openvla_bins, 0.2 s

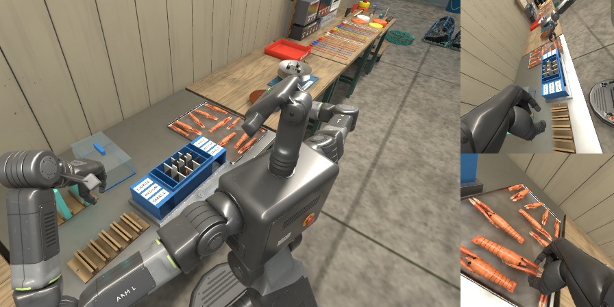R 107 -132 1411, -5 71 70, -82 -43 37, 12, tips 15 27 124, 15 63 125, 7 44 71, -10 41 62, -21 39 57. L -338 104 692, -8 73 68, -20 66 -73, 10, tips 15 -29 124, 16 -65 126, 6 -43 74, -10 -40 66, -21 -40 59. Base. Camera 1753, 7 -73 -68

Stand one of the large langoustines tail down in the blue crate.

125 109 98 141 135 122 0 128 128 128 128 128 128 128 128 127 128 128 128 128 128 128 128 128 128 128 128 128 29 128 128 128 128 128 128 128 128 128 128 128 128 128 128 128 128 128 128
